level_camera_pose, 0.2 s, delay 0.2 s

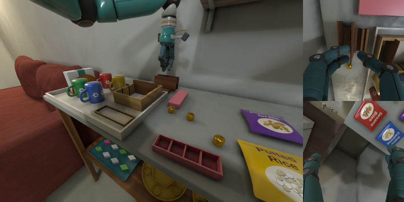R 425 -28 -48, 0 100 -1, -12 1 99, 126, tips 0 -75 146, 12 74 147, -12 74 147. L 64 81 480, -2 100 -4, -52 -4 -85, 14, tips 0 16 145, 12 -15 146, -12 -15 147. Base. Head 44 28. Camera 193, 0 47 88, 100 0 0
R606493238500600499488501599126t500500500i500500500m500500500 L516520370498600496448496415014t500500500i500500500m500500500 B500500500 E500500

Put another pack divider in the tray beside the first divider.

L516522370498600496448496415014t500501500
